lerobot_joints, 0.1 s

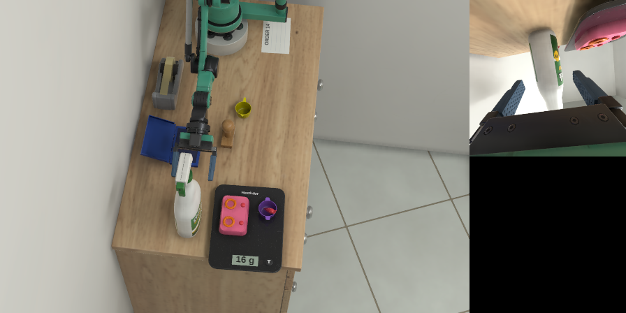R joints 1 49 159 4 20 -4, 491 -3 87, 94 1 -34, -1 100 1, 76. Camera 1365 193 1698, -50 -6 -86, -12 99 1
{"j1.pos": 0.8, "j2.pos": 49.0, "j3.pos": 159.1, "j4.pos": 3.6, "j5.pos": 19.9, "j6.pos": -3.5, "grip.pos": 99}

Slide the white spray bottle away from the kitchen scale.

{"j1.pos": 0.4, "j2.pos": 50.8, "j3.pos": 156.2, "j4.pos": 1.2, "j5.pos": 19.9, "j6.pos": -0.9, "grip.pos": 99}
